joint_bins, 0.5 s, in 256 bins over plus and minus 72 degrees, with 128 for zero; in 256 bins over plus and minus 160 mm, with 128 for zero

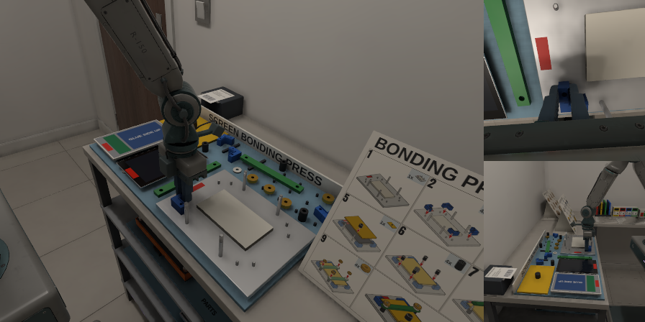R joints -12 31 -21 126 24 27 -25, 456 -38 867, 0 0 -100, -5 -100 0, 15. Torso joints 528. Base. Camera 162 -456 1323, 62 53 -58, 69 -72 7

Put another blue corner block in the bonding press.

127 127 126 127 127 131 130 62 128 128 128 128
